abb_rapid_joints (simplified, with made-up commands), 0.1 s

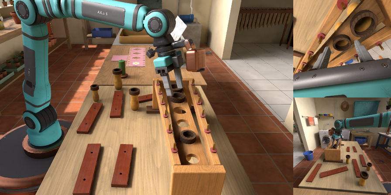R joints 29 11 86 -3 66 12, 732 -387 172, 24 -19 -95, 64 77 0, 63. Camera 581 -1049 506, 7 87 -48, 100 -8 0
MoveAbsJ [29.1,10.6,86.0,-3.3,65.5,11.6], v10, fine, tool0;
g_MoveTo 63.5;

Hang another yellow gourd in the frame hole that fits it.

MoveAbsJ [28.0,6.8,86.1,-2.4,69.1,8.8], v300, fine, tool0;
